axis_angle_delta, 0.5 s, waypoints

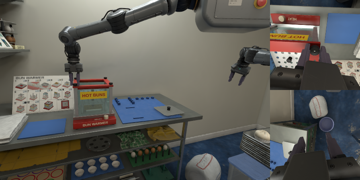R 295 -226 319, 34 0 -94, -67 -70 -24, 56. L 9 825 284, 1 0 -100, -35 94 0, 27. Base. Camera -813 348 482, 96 12 -25, 14 -99 5

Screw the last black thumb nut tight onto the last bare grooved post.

right position: 0.0 0.0 0.0
left position: 0.0 0.0 0.0; rotation: 0.01 0.01 1.00 18.2; gripper: 3.4
base: 0.0 0.0 0.0
